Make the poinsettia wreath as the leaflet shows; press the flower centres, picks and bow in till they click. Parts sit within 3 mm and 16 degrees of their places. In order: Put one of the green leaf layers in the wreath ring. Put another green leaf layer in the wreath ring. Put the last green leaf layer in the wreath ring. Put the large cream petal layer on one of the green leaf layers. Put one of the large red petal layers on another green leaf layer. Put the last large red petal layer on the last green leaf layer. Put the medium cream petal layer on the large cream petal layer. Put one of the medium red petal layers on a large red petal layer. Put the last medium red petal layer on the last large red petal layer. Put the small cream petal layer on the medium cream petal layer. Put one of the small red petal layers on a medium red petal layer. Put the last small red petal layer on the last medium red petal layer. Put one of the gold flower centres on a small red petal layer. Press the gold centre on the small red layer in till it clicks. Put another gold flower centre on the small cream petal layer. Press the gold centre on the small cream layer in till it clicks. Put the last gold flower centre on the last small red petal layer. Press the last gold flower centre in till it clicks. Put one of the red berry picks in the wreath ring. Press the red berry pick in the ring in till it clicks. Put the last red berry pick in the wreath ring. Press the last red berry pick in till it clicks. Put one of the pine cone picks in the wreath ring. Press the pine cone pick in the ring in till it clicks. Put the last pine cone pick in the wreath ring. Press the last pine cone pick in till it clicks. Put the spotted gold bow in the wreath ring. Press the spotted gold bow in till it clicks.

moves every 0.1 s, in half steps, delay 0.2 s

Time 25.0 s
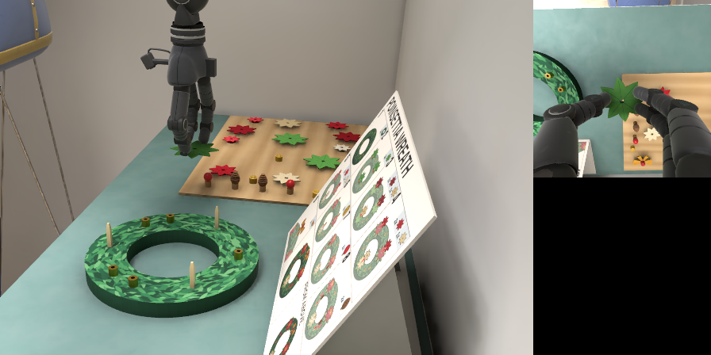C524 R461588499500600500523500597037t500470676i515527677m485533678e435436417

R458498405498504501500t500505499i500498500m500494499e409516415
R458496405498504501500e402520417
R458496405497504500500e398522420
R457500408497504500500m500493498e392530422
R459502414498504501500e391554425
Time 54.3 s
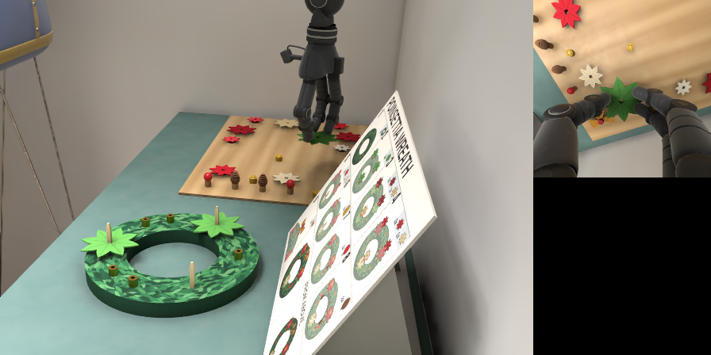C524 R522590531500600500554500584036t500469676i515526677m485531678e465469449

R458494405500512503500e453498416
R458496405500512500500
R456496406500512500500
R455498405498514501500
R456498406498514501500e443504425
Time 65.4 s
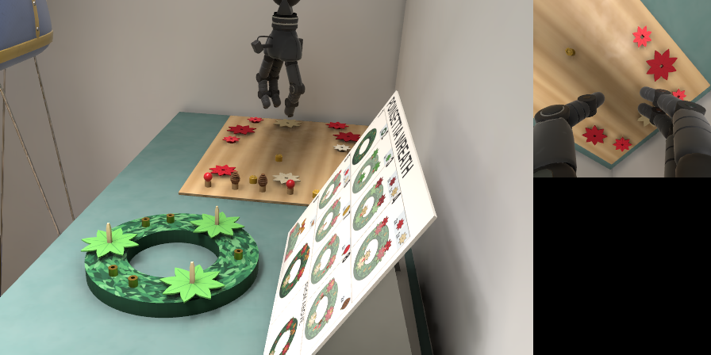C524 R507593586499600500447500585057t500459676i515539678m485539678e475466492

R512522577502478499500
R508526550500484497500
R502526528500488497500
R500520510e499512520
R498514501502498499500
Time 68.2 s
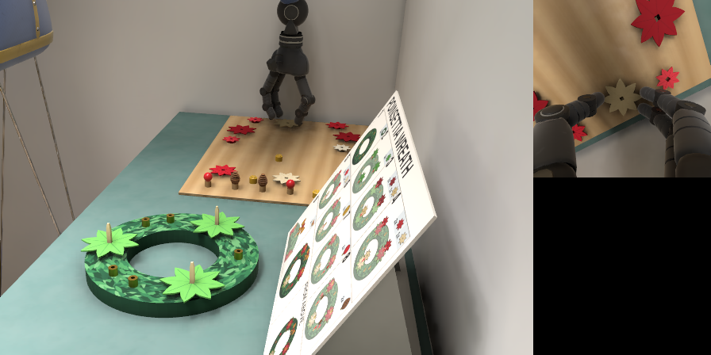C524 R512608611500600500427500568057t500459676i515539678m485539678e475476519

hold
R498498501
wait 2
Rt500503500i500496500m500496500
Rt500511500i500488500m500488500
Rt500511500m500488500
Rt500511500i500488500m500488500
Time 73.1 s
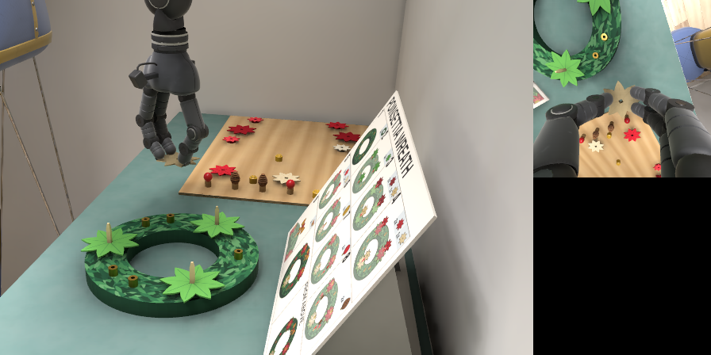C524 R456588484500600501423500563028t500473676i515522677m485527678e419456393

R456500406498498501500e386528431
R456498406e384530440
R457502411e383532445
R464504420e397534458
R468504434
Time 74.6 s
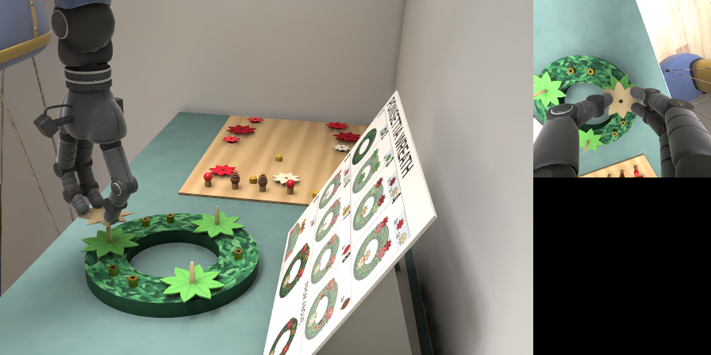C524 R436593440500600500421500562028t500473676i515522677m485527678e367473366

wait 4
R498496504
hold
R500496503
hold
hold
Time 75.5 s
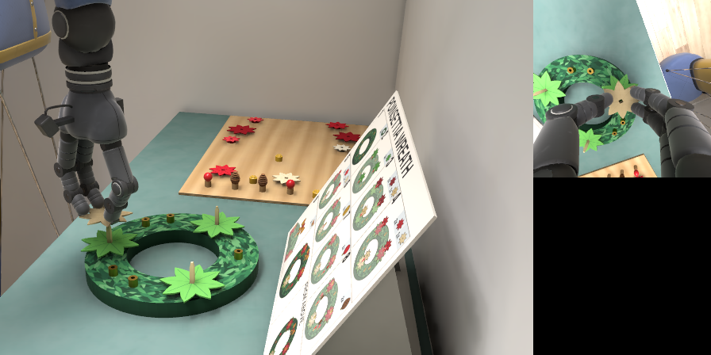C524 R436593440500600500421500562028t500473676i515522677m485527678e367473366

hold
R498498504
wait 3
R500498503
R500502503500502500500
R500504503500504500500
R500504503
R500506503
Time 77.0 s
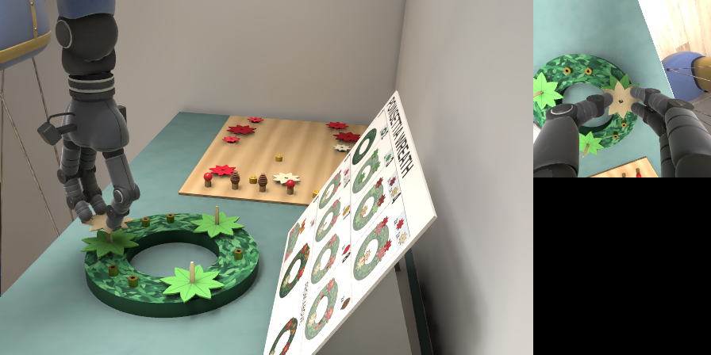C524 R437596440500600500422500563028t500473676i515522677m485527678e369474366

R500506503
R500506503
R500506503
R497506502
R497506502
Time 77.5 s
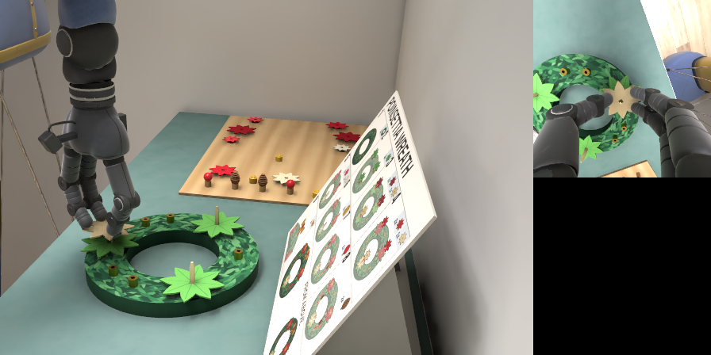C524 R437599440500600500422500563028t500473676i515522677m485527678e370475367

R498506501
R500508503
R500508503
R498504501e489512495
R497502502e487520495
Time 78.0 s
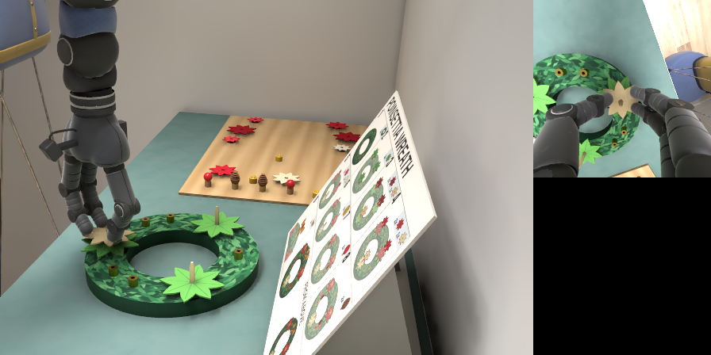C524 R437602441500600500422500563028t500473676i515522677m485527678e370476367

R497502502
hold
hold
Rt500505499m500494498
Rt500499500i500504501m500499499
Rt500491500i500512501m500507499
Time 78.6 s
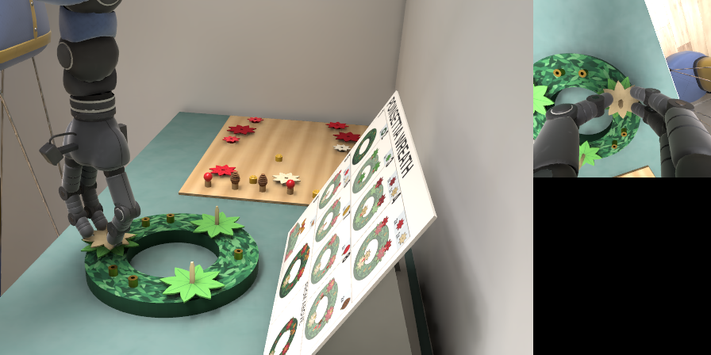C524 R437603441500600500422500563028t500473676i515522677m485527678e370478366

Rt500487501i500516502m500512500
Rt500487501i500513501m500513500
Rt500493500m500507500
Rt500498500
hold
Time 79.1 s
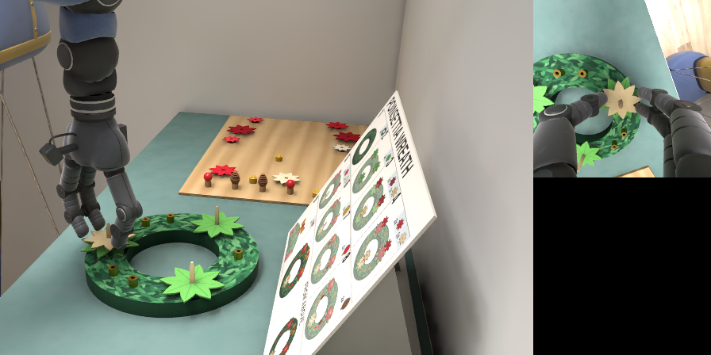C524 R437603440500600500422500563051t500462677i515536678m485536678e370478366

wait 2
R498492501
R500480503
R499470506
R500466510
R503468518
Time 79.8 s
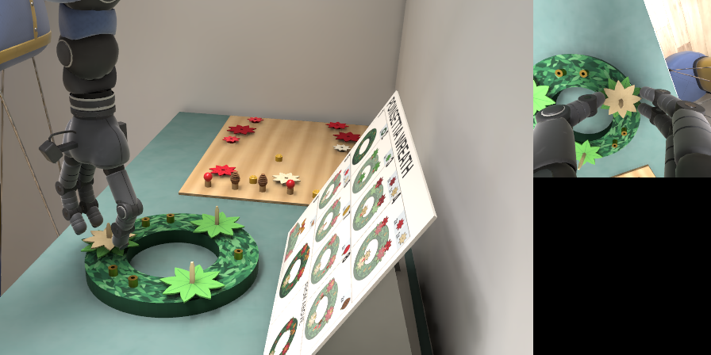C524 R437602440500600500422500563056t500460676i515539678m485539678e369478366

R509478537
R516486557
R522490580e583482527
R525492595e601476539
R525494602500498500500e605482546
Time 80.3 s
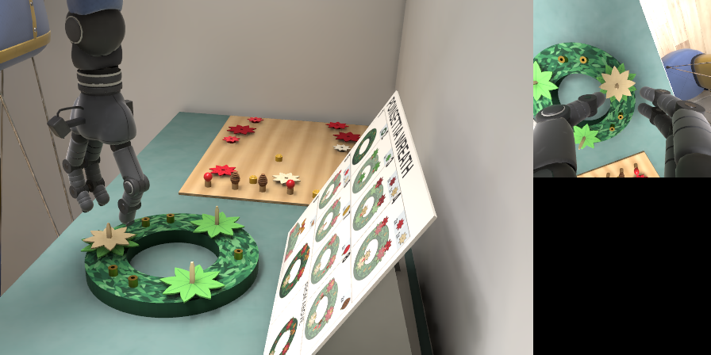C524 R439595448500600500422500563056t500460676i515539678m485539678e377475369

R528494605e610486555
R528496605e607490562
R528496605e601490564
R526498606502498499500e597494569
R529496607e593496574
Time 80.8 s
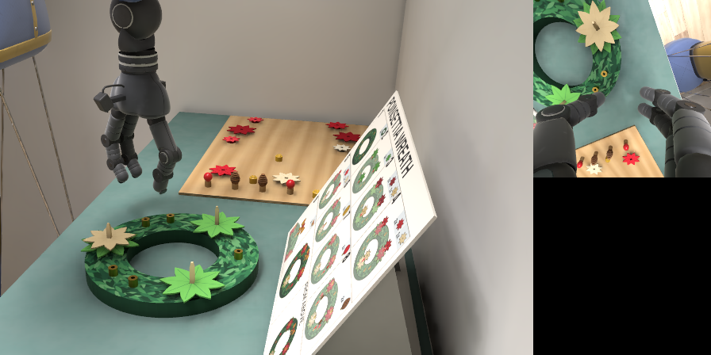C524 R447594475500600499422500563056t500460676i515539678m485539678e409469384

R528498605e587500578
R528498605e582500582
R528496605e577502585
R526496604e571502587
R528498605502498499500e565504586
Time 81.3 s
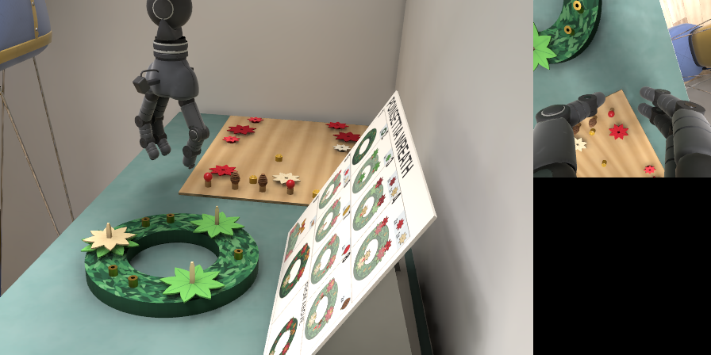C524 R455595504500600499422500562056t500460676i515539678m485539678e438467408

R528498605e559506588
R528496605e556506590
R528496605e551508589
R528498605e546508593
R528498605500498500500e542508591
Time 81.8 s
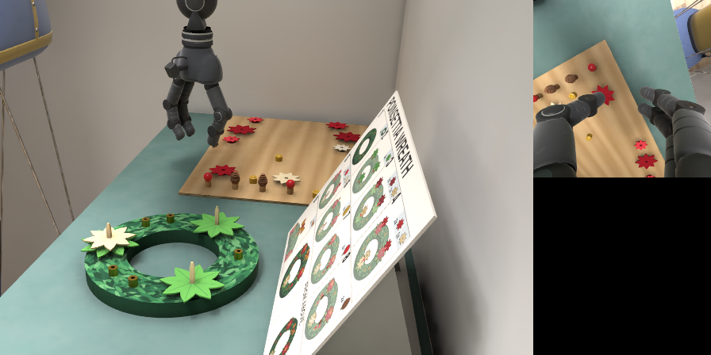C524 R464594532500600500421500561056t500460676i515539678m485539678e457466434

R528496605e537512591
R526498604e532510587
R528500605e528510593
R528500605e524510590
R528504605502498499500e521512595
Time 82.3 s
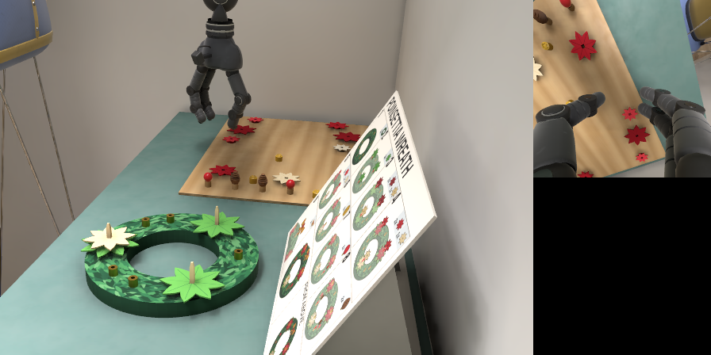C524 R472594561499600499421500561056t500460676i515539678m485539678e469468462

R527508601
R522512587
R517518569
R511522544
R504522524
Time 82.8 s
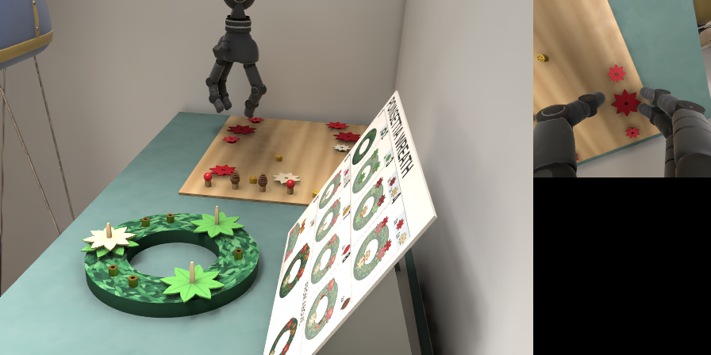C524 R480596588499600499420499560056t500460676i515539678m485539678e475471488

R500516510
R498512504
R498508501
hold
R498500501
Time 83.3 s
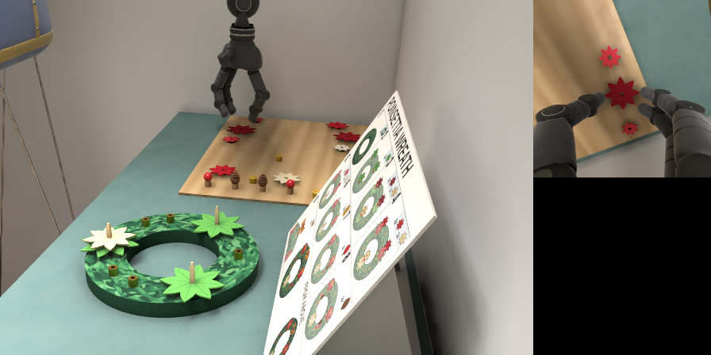C524 R482602594499600500420500560056t500460676i515539678m485539678e476476494

R498500501
hold
hold
hold
hold
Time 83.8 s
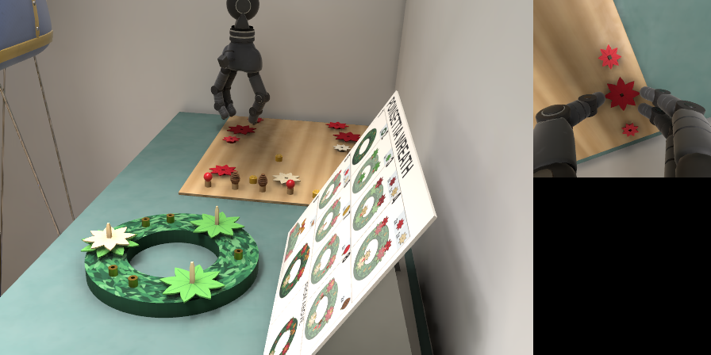C524 R482603594500600500420500560056t500460676i515539678m485539678e476477494

hold
R497514502
R497528502
R497530502
R498522501e500510507
R497514502e501506504
R498506504
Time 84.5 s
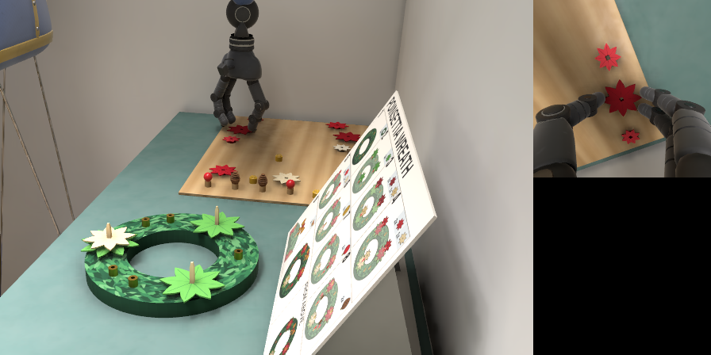C524 R482608594499600500420500560056t500460676i515539678m485539678e476480495

hold
R498500501
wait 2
Rt500508500i500491500m500492500
Rt500512500i500488500m500488500
Rt500512500i500488500m500488500
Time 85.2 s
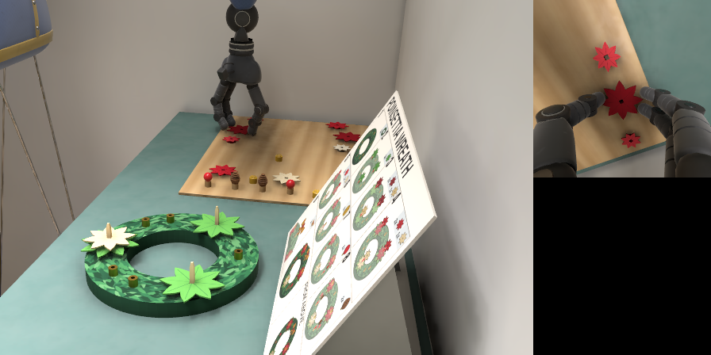C524 R482610594500600500420500560056t500460676i515539678m485539678e476481496

Rt500512500i500488500m500488500
Rt500501499i500500499m500499499
R498500501499500498500t500501499i500500499m500499499
Rt500507498i500494498m500494498
Rm500492499
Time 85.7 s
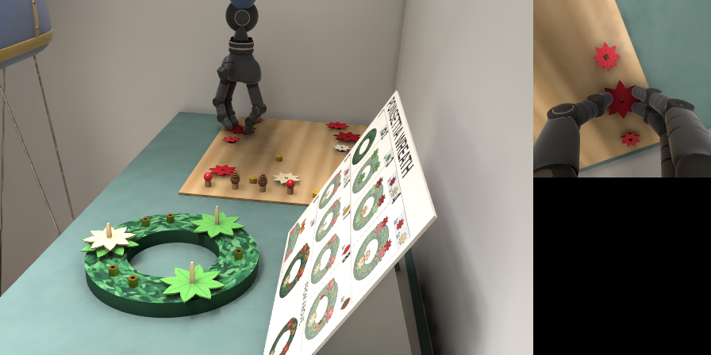C524 R482609594500600500420500560031t500473677i515525678m485528678e476480496

Rt500508498i500493499
R498502501t500508498i500494499m500492499
Rm500492498
R498500501
R498496501
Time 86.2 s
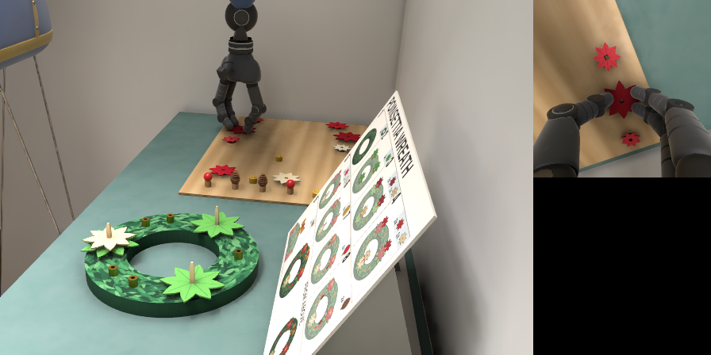C524 R482609594500600500420500560028t500474676i515523677m485528678e476480496

R498484501
R498466501
R497450492
R498436480
R498432460
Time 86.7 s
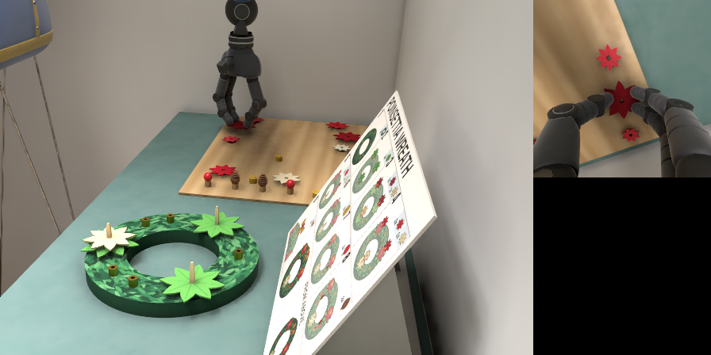C524 R482605594500600500420500560028t500474676i515523678m485527678e476478495

R495440437
R497454419e485464415
R497468402e479470405
R497478395e475480395
R496490393e472490395
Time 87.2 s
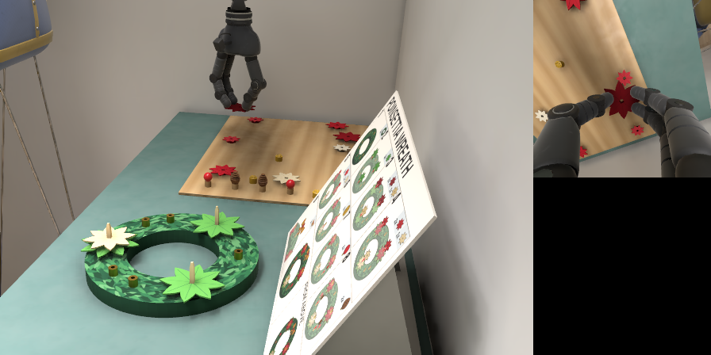C524 R481590577501600500420501560028t500474676i515523678m485527678e473467479

R496496393e469498397
R496498393498502501500e465500398
R495498391e459494399
R495498391e454496400
R495498391e450500401
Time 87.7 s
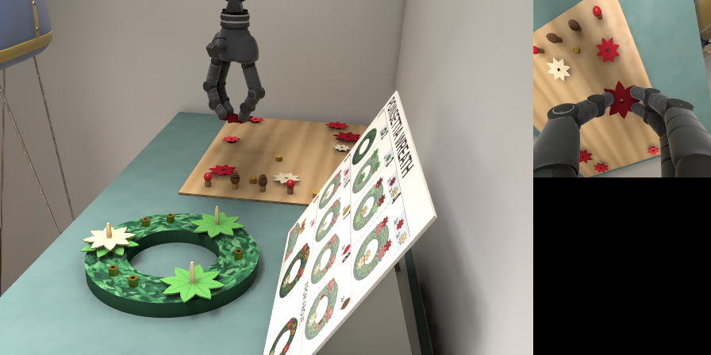C524 R480588547501600500420500561028t500474676i515522678m485527678e464463450

R495498391e445500401
R496498393e442500407
R496498393e438502409
R495498391498502501500e435502414
R495496391e430502415
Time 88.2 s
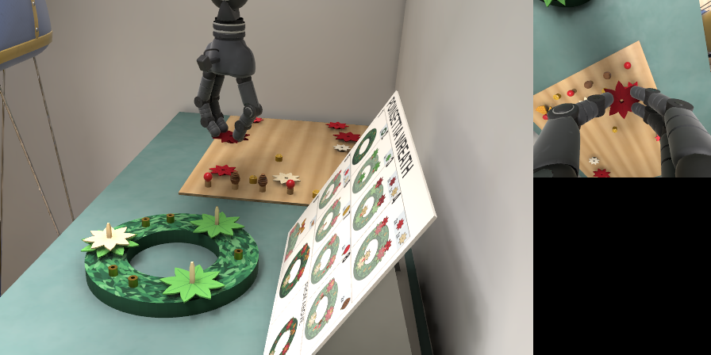C524 R479588516500600501420500561028t500474676i515522678m485527678e449462423

R496498393e428506419
R496498393e426506423
R494498394e425508428
R496500393e424506434
R496502400
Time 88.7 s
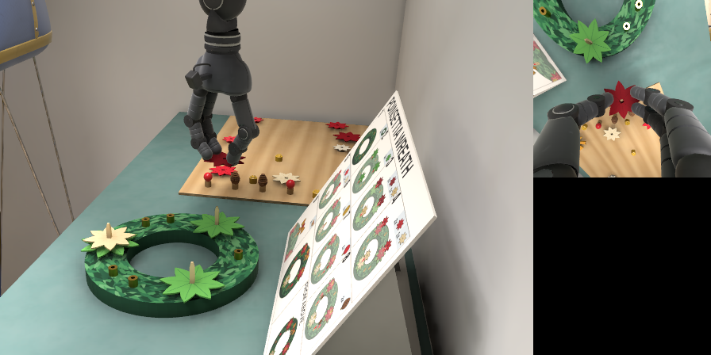C524 R478588485500600501421500561028t500474676i515522678m485527678e429463400

R496502410
R497506429497502500500
R497508451
R498510472
R498510490
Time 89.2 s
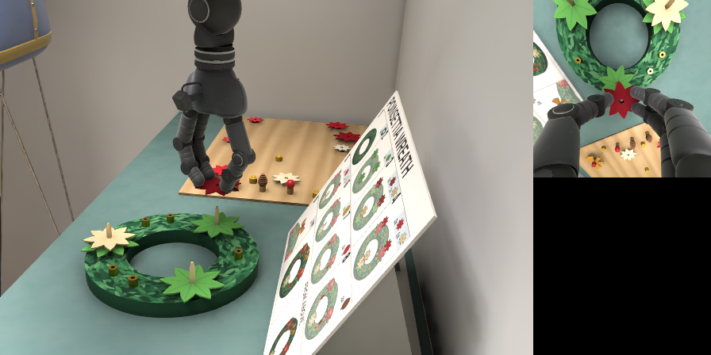C524 R477590461500600500421500562028t500474676i515522678m485527678e411465386

R497510500e498502497
R500506503
R500502503
hold
R497498502
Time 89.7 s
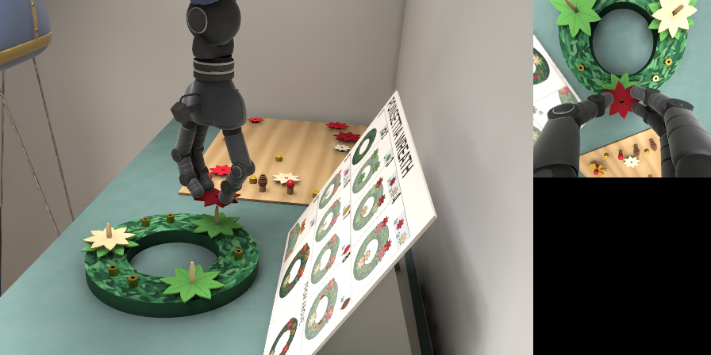C524 R477593458500600500421500562028t500474676i515522678m485527678e409466384

hold
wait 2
R498498501500502500500
R497500500500506500500
R497504500502508499500
R498506501
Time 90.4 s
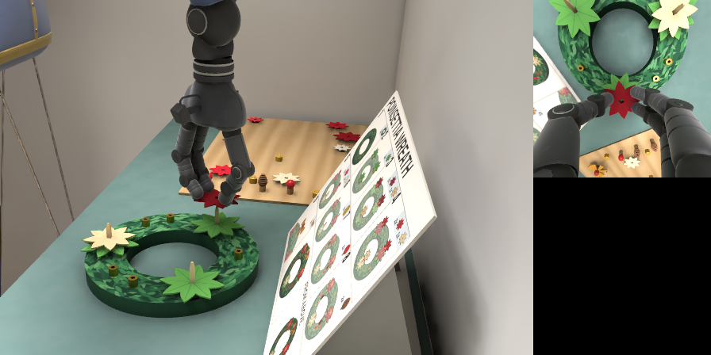C524 R477593458500600500422500563028t500474676i515522678m485527678e409467384

R498506501500500500500
R500506503
R498506504
R497506502
R498506501
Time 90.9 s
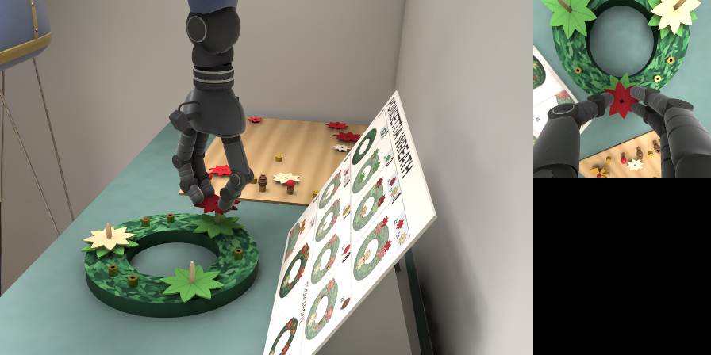C524 R477596458500600500424500565028t500474676i515522678m485527678e409468384

R498508501
R498508504
R498508504
R500506503
R500506503
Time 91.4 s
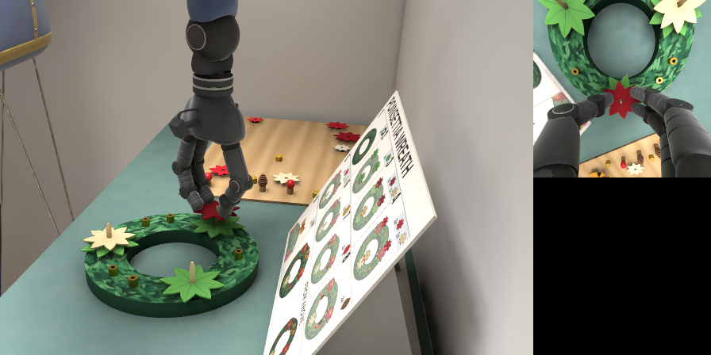C524 R477598458500600500424500565028t500474677i515522678m485527678e410470384

R500506503
R497506502
R497508502
R498508504
R500506503
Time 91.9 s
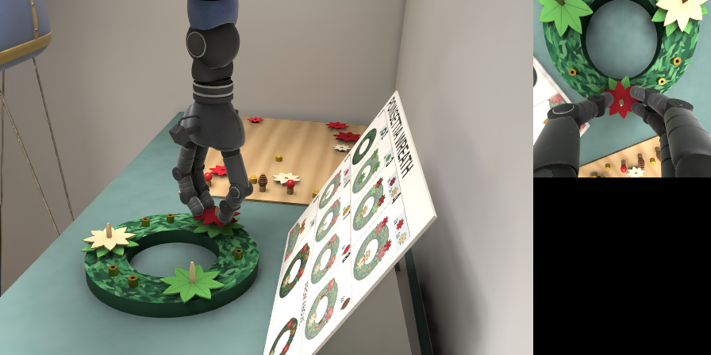C524 R477601458500600500424500565028t500474677i515522678m485527678e410471384

R500504503
R497502502
hold
hold
hold
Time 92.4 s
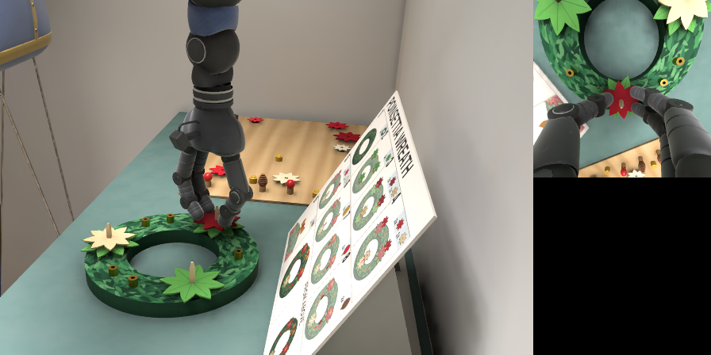C524 R477603458500600500424500565028t500474677i515522678m485527678e411472384

Rt500503499i500501500m500497499
Rt500493500i500510501m500505500
Rt500487500i500516501m500511500
Rt500486500i500515500m500512500
Rt500490500i500509500
Rt500496500
R500496503t500499500i500501500m500501500
Rt500501500
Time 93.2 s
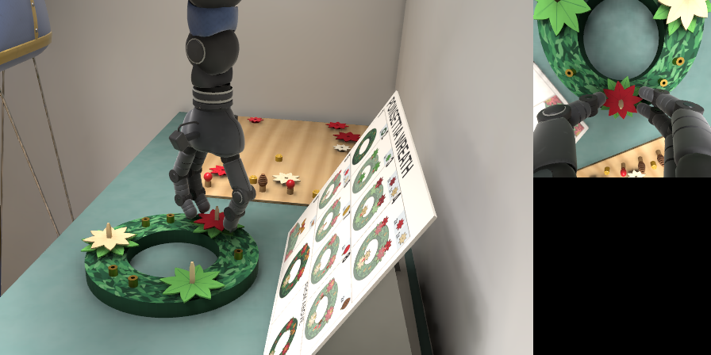C524 R477603458500600500424500565055t500460676i515538678m485538678e411472384

hold
R498494501
R498482501
R498470504e493484497
R500466507
R505468514500502500500
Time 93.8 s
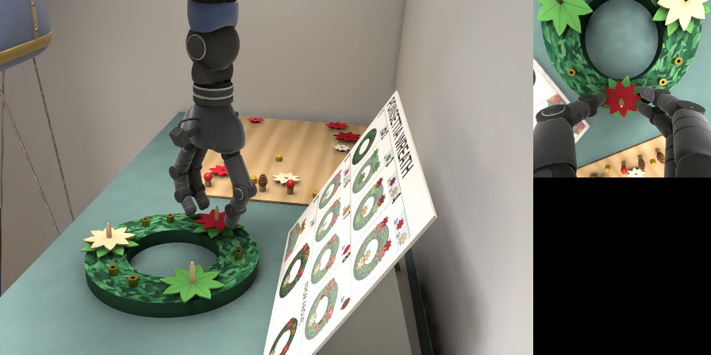C524 R477601457500600500424500565056t500460676i515538678m485539678e410472384

R515478531500504500500
R526484550498506501500
R534490569498508501500
R541492583500508500500e571494555
R547492591500510500500e576496564
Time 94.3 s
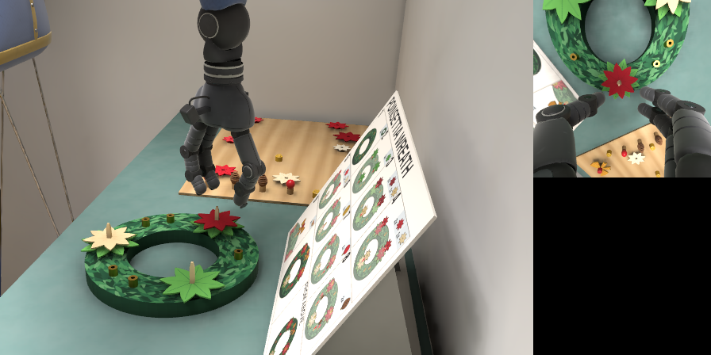C524 R481595466500600500426500568056t500460676i515538678m485539678e415468388

R550494595500510500500e576498569
R548498596500510500500
R549496598500512497500
R550496599500512497500
R548496596500510500500e565504582
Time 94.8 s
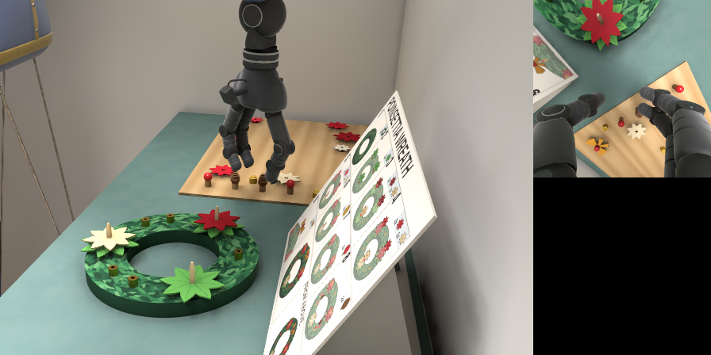C524 R495594491500600500433500574056t500460676i515538678m485539678e437466407

R551496596500510500500
R551498596500510497500
R548498596500510497500
R548496596502510499500e547510584
R549498598502510499500e545512588
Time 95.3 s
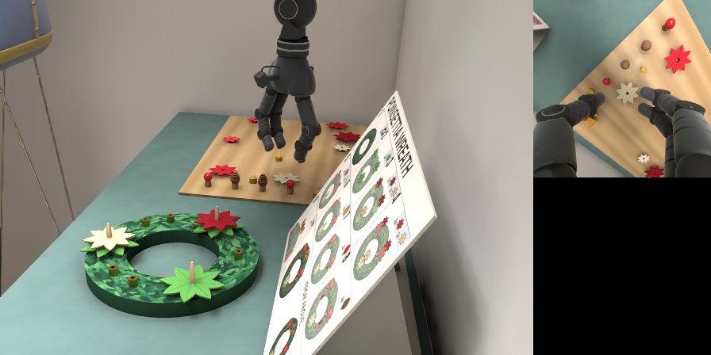C524 R510594517500600500441500581056t500460676i515538678m485539678e455468430

R549496598500510497500e542514591
R549496598499512498500e540514599
R551496596499512498500e536516600
R551498596500510497500e531518600
R548498596500510497500e526498606
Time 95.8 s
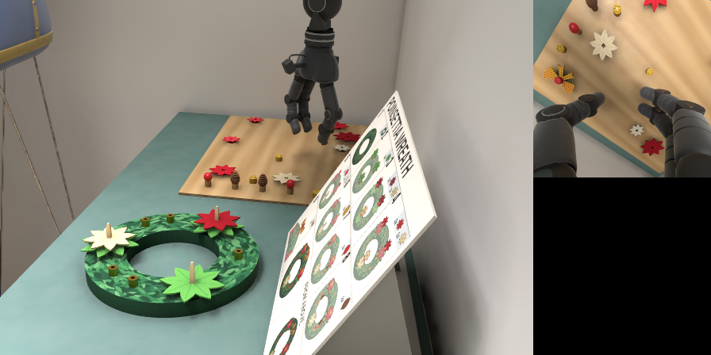C524 R524594543499600500450500587056t500460676i515538678m485539678e467471455

R548498596500510497500e522488614
R550498595500510497500e518502617
R550500595500510497500e515520614
R547506591500510497500e510532615
R540512582500510497500e505536604
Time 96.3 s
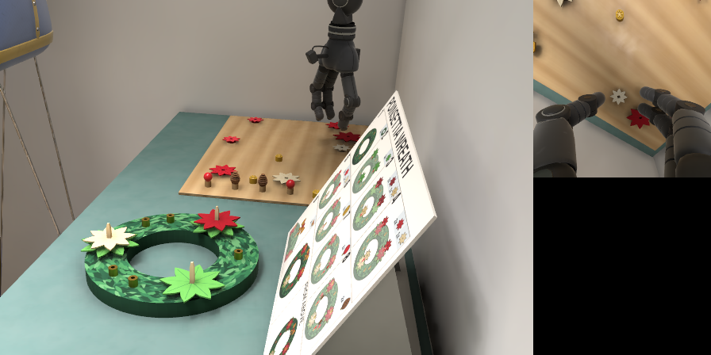C524 R539594569499600500459500591056t500460676i515538678m485539678e475471486

R534516566500508497500e500532590
R522520545500506497500e498530567
R511522526e498532546
R502518510
R498512501
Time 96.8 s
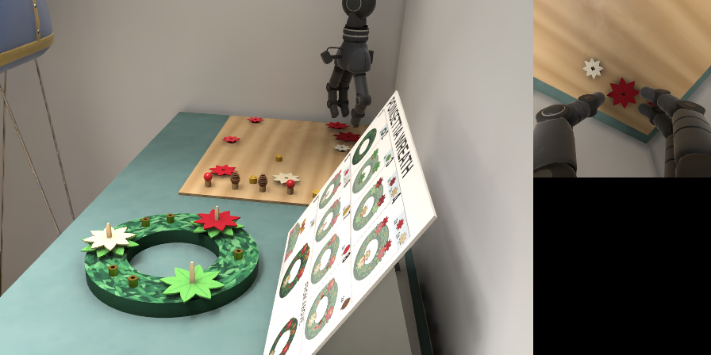C524 R549599587500600500466500594056t500460676i515538678m485539678e476478511

R499504498
R497504500
R498502501
R498500501
hold
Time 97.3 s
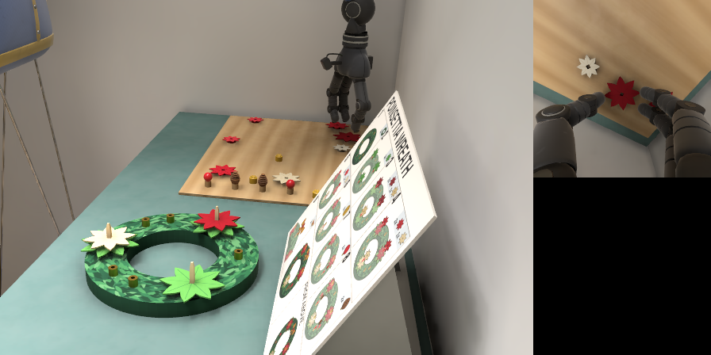C524 R549602588500600500466500594056t500460676i515538678m485539678e476480513

hold
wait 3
R497498500
hold
hold
hold
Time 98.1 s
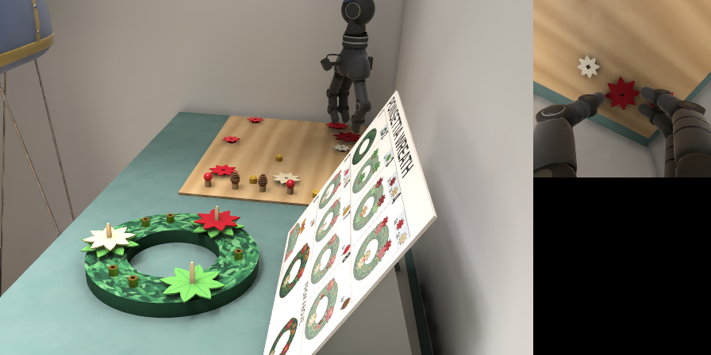C524 R549602587501600500466500594056t500460676i515538678m485539678e476481513

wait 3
R497512502
R495526503
R495530503
R497524502
R497514502500500500500
R497506502
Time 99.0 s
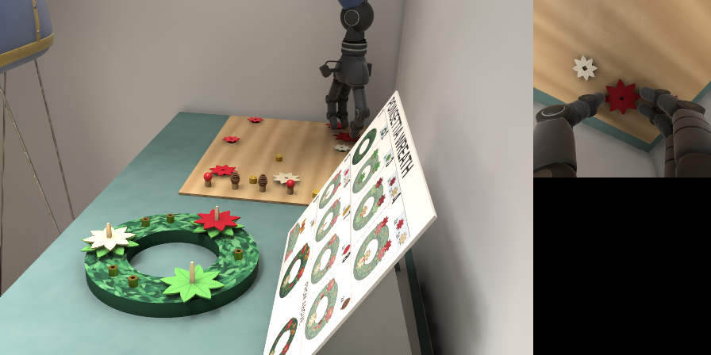C524 R549607588500600500466500594056t500460676i515538678m485539678e476484513

hold
hold
R498498501
hold
Rt500504500i500496500m500496500
Rt500512500i500488500m500488500
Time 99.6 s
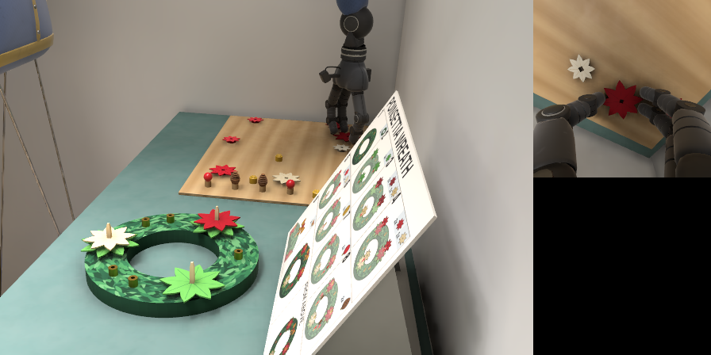C524 R549610588500600500466500594056t500460676i515538678m485539678e476486514

Rt500512500i500488500m500488500
Rt500512500i500488500m500488500
Rt500501499i500500499m500499499
Rt500502499i500500499m500499499
Rt500506499i500495499m500494499
